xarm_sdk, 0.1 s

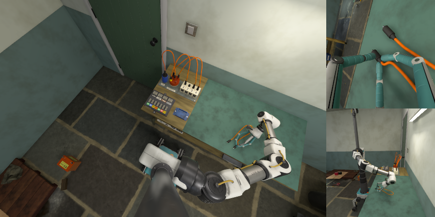R 403 -463 12, -69 25 -68, 64 -24 -73, 12, tips 0 -20 200, 9 3 196, -9 2 196. Base. Camera 43 16 1069, 32 18 -93, 47 -88 -1
arm.set_servo_cartesian([403.5, -462.6, 11.7, -132.8, 0.3, 69.8])
arm.set_gripper_position(60)
arm.move_thumb(0.0, -19.6, 199.9)
arm.move_index(8.6, 2.6, 196.5)
arm.move_middle(-8.9, 2.1, 196.4)
base.move(0.0, 0.0, 0.0)

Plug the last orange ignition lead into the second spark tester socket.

arm.set_servo_cartesian([403.6, -462.5, 12.0, -132.8, 0.3, 69.8])
arm.set_gripper_position(3)
arm.move_thumb(0.0, -18.7, 199.8)
arm.move_index(-2.2, 0.7, 192.6)
arm.move_middle(2.0, 1.1, 192.5)
base.move(0.0, 0.1, 0.0)
